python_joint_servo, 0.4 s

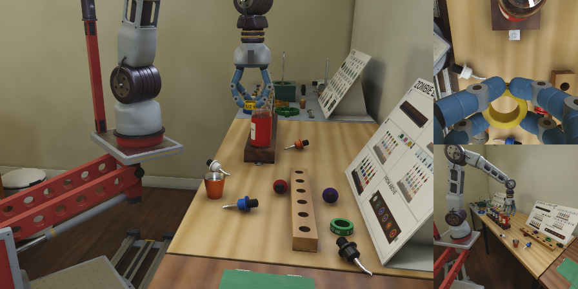R joints 71 9 114 0 57 -26, 448 -419 200, 0 -1 -100, 70 -71 0, 2, tips 20 -7 142, 18 11 144, -18 20 146, -18 -23 147. Torso joints 328. Base. Camera -188 -1155 400, 55 77 -31, 81 -58 -1
arm.servo_j([1.245, 0.150, 1.995, -0.004, 0.990, -0.450])
arm.gripper.move(0.002)
arm.move_thumb(0.020, -0.007, 0.142)
arm.move_index(0.018, 0.011, 0.144)
arm.move_middle(-0.018, 0.020, 0.146)
arm.move_ring(-0.018, -0.023, 0.147)
torso.move(0.328)
base.move(0.000, 0.000, 0.000)

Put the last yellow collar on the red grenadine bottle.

arm.servo_j([1.021, 0.085, 1.971, 0.004, 1.081, -0.230])
arm.gripper.move(0.000)
arm.move_thumb(0.018, 0.001, 0.138)
arm.move_index(0.018, -0.010, 0.133)
arm.move_middle(-0.018, -0.010, 0.131)
arm.move_ring(-0.018, 0.012, 0.130)
